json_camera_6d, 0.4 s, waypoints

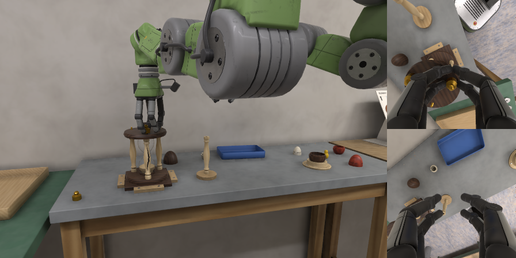R 109 -110 915, 0 98 20, 96 5 -28, 37, tips 18 -27 147, 18 26 147, -18 26 147, -18 -26 147. L -127 -3 765, 1 98 19, -22 19 -96, 0, tips 18 8 144, 18 -6 143, -18 -17 147, -18 17 146. Base. Camera 334, -1 -98 -20
{"right": {"position": [0.109, -0.110, 0.915], "rotation": [0.288, -0.188, 0.939, 0.958, 0.052, -0.283], "gripper": 0.037, "thumb": [0.018, -0.027, 0.147], "index": [0.018, 0.026, 0.147], "middle": [-0.018, 0.026, 0.147], "ring": [-0.018, -0.026, 0.147]}, "left": {"position": [-0.127, -0.003, 0.765], "rotation": [0.976, 0.029, -0.217, -0.218, 0.192, -0.957], "gripper": 0.000, "thumb": [0.018, 0.008, 0.144], "index": [0.018, -0.006, 0.143], "middle": [-0.018, -0.017, 0.147], "ring": [-0.018, 0.017, 0.146]}, "base": [0.000, 0.000, 0.000]}

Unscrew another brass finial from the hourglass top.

{"right": {"position": [0.109, -0.110, 0.915], "rotation": [0.288, -0.188, 0.939, 0.958, 0.052, -0.283], "gripper": 0.037, "thumb": [0.018, -0.027, 0.147], "index": [0.018, 0.026, 0.147], "middle": [-0.018, 0.026, 0.147], "ring": [-0.018, -0.026, 0.147]}, "left": {"position": [-0.127, -0.006, 0.762], "rotation": [0.955, 0.051, -0.292, -0.296, 0.193, -0.935], "gripper": 0.027, "thumb": [0.018, 0.021, 0.147], "index": [0.018, -0.021, 0.147], "middle": [-0.018, -0.023, 0.147], "ring": [-0.018, 0.023, 0.146]}, "base": [0.000, 0.000, 0.000]}
